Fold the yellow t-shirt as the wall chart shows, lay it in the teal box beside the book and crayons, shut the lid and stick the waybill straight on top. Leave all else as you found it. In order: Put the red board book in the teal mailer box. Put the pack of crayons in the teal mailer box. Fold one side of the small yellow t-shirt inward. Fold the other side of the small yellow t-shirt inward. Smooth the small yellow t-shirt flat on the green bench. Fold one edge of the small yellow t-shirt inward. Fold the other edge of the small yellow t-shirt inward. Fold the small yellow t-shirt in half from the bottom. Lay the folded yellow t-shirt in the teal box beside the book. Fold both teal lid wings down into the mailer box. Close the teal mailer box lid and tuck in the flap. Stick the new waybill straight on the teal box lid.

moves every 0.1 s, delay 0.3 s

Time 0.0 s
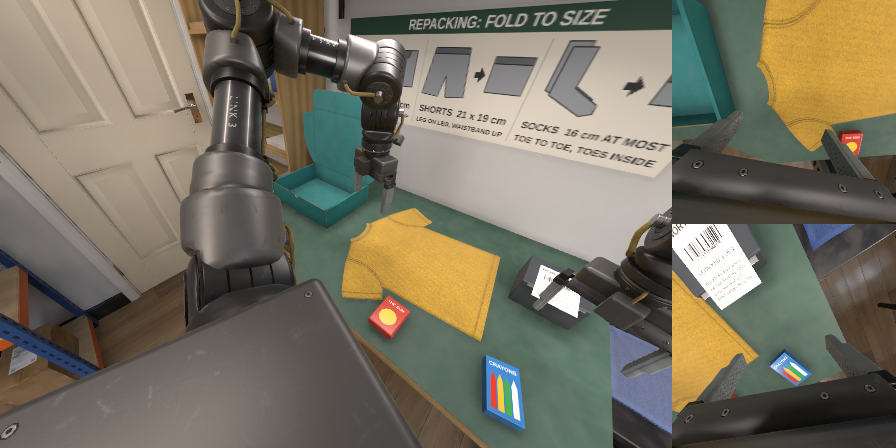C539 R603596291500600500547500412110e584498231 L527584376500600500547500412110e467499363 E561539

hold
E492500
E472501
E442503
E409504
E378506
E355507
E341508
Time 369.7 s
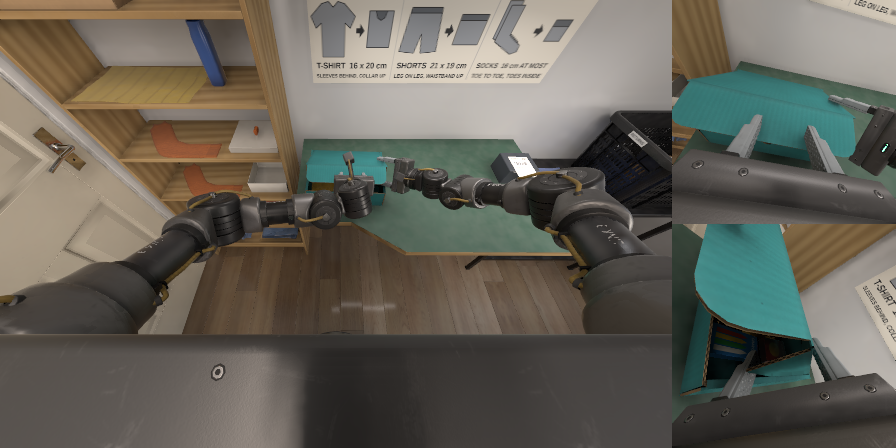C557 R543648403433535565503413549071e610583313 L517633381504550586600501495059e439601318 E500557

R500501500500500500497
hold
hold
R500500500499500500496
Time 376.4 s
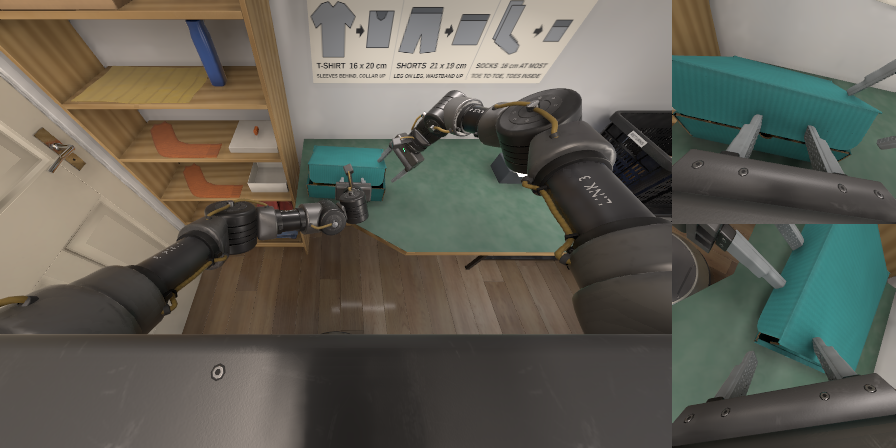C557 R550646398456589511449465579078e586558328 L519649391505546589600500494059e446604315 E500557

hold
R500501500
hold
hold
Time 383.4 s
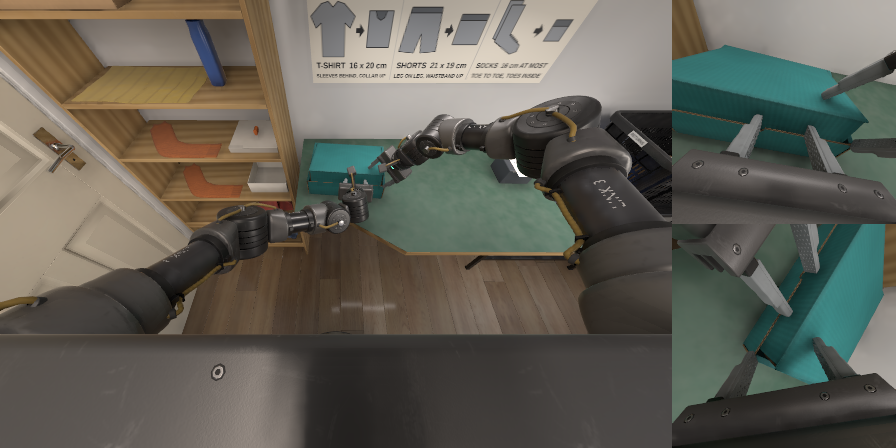C557 R543654399464586535438450561078e592559326 L522655395509546588599501490059e452606313 E500557

L491484501494500501500
L491482503494500501500
L490482505493500501500
L491485507493500500500
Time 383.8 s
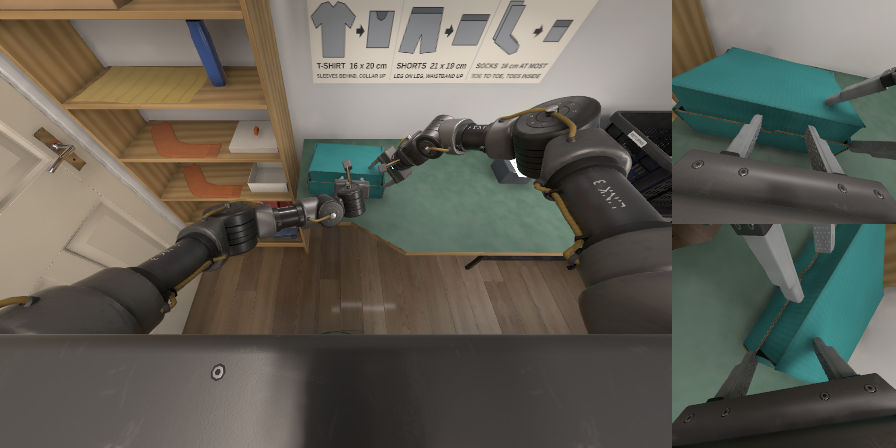C557 R543654399464586535438450561078e592559326 L518649393508553585599501490059e444605315 E500557

L491489509493500500500
L493496513492500501500
L493500517492499501500
L494505523492500501500
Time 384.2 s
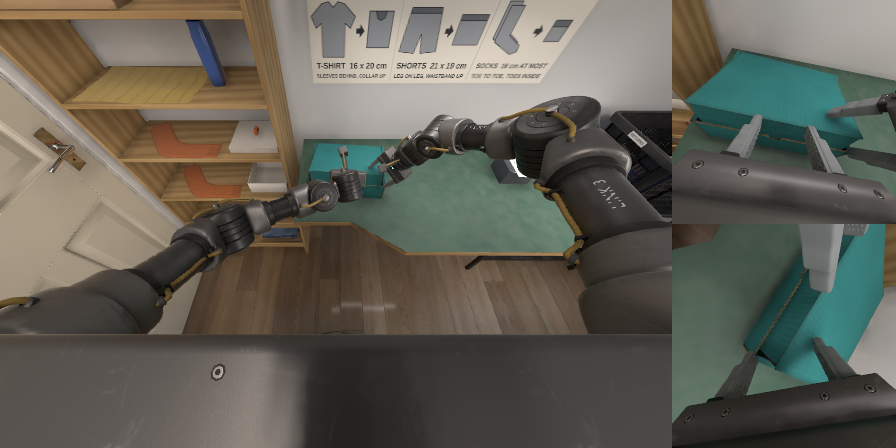C557 R543654399464586535438450561078e592559326 L515643395508559580599501490059e442606315 E500557

R500501500 L494507526493500500500
R503496500 L495508523493500500500
R506491500 L497509517494500500500
R509487500 L498509508496500501500
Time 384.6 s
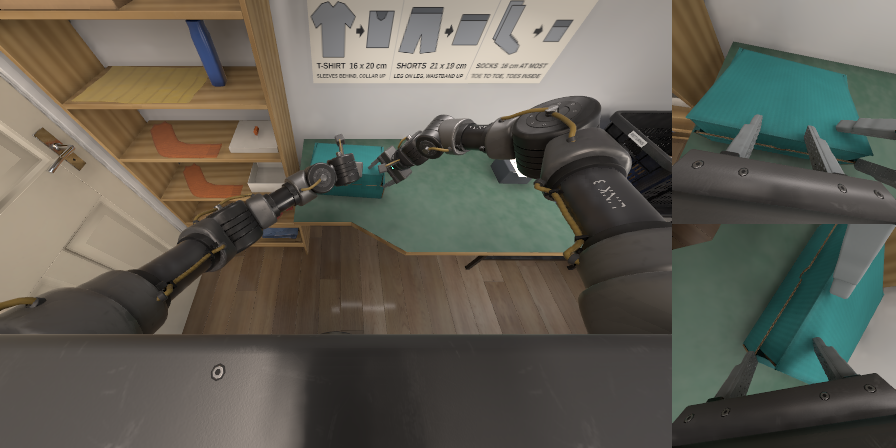C557 R543654399464586535438450561078e592559326 L512644402507567574599501490059e446605315 E500557

R510486499500500500497 L499510502497500500500
R511487498 L500511498498500500500
R512488497500500500496 L499514497498500500500
R513490496 L500513498
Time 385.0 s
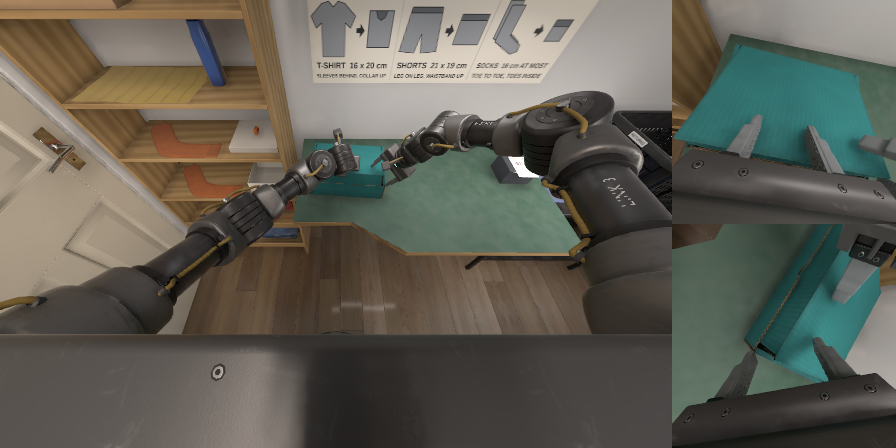C557 R546651398464587535438450561078e594557326 L511647408506572569599501490059e453601316 E500557

R513490495500500500497 L500512499498500501500
R514491493 L500509499
R514490492500500500497 L499507499
R515491490 L499507499499500500500
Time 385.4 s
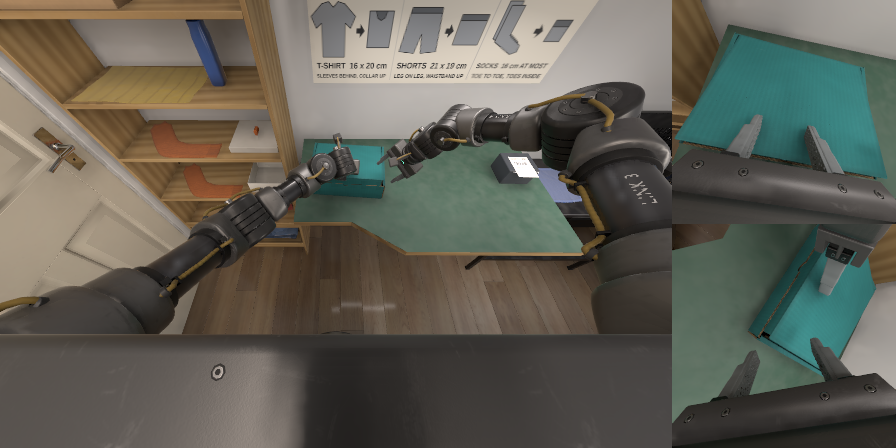C557 R550646397464587535438450561068e599554324 L511652407507574567599500490059e454601316 E500557

R515491489e521495491 L499507500
R516492488e522496490 L500506500498500500500
R518492487500500500495 L500506500
R518493486 L500505500
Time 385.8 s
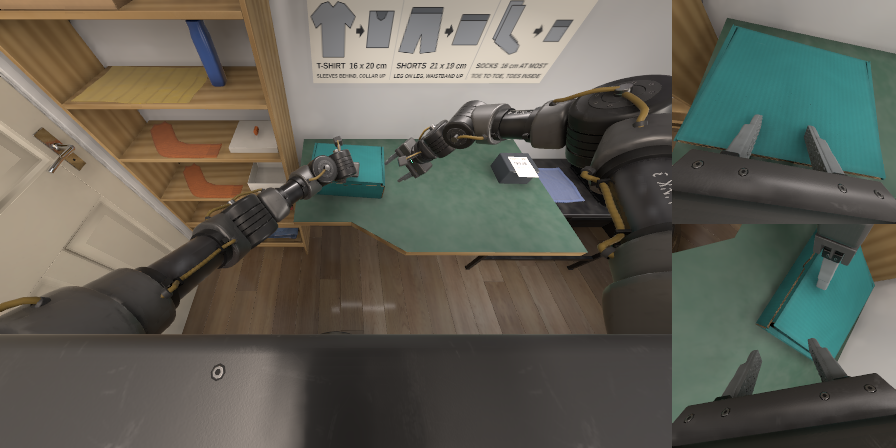C557 R556643394464587535438450561065e606550322 L511655407506575566599501490059e455601315 E500557

R518494485 L500505500499500501500
R512497490
L500502500
R500500500 L500502500499500500500
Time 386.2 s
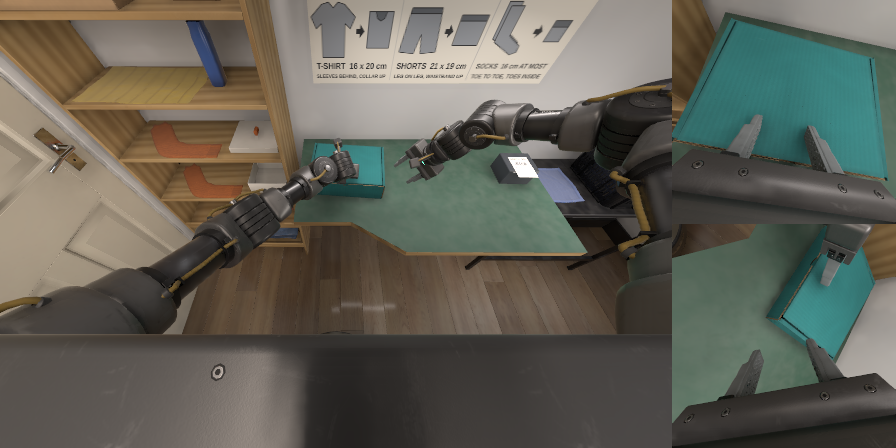C557 R562640389464586535438450561060e614548318 L511657407506576565599500490059e457601315 E500557

hold
R499500500
hold
hold
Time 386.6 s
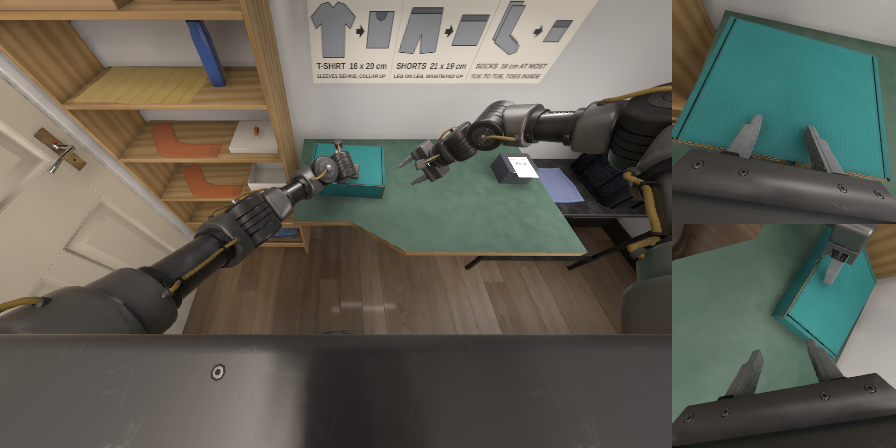C557 R565639387464586535438450561060e618547315 L511657407506577564599501490059e458601315 E500557

L499502500
L499503500
L499504500
L500504500
hold
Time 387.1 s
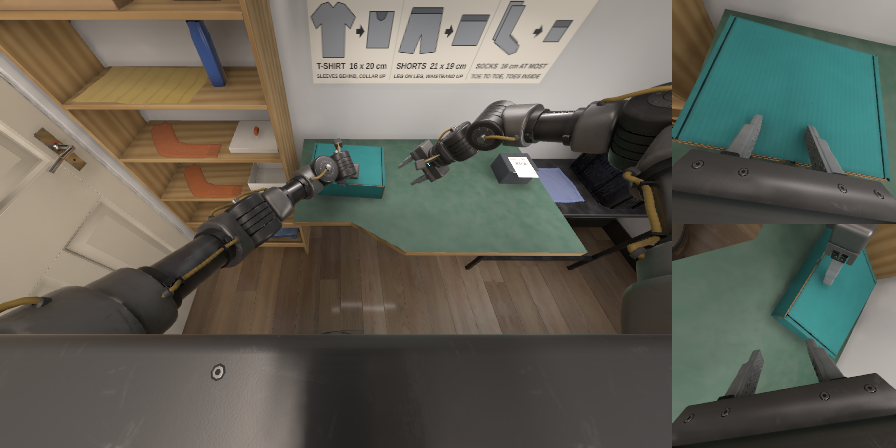C557 R564639387464586535438450561060e618547316 L511658407506577564599501490059e458601315 E500557

hold
hold
L500502500
hold
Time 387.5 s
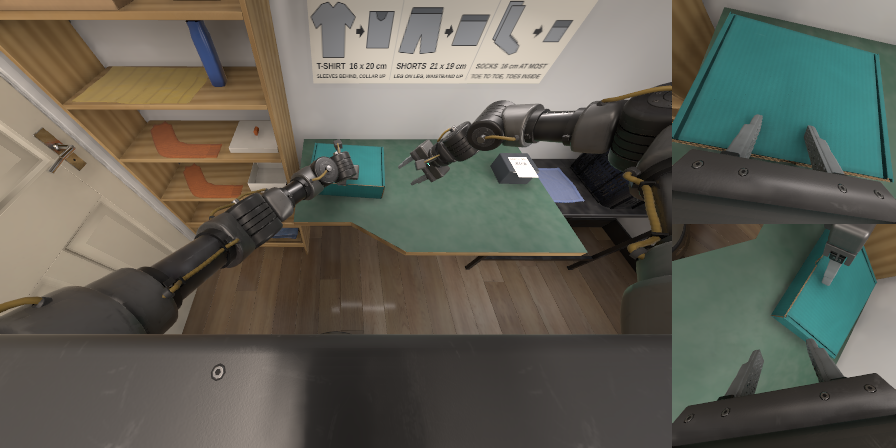C557 R564639387464586535438450561060e618547316 L511659407506577564599501490059e458601315 E500557

L500503500
L499504499
L499504497
L499504495500499501500
L499504492
L498504490499499501500
L498504488
